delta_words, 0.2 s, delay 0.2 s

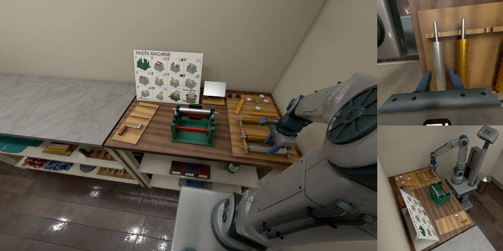R 358 483 295, 0 100 0, 13 0 99, 44. Base. Camera 537, 0 75 66, 100 0 0

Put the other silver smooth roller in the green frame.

R down 18 B500500500
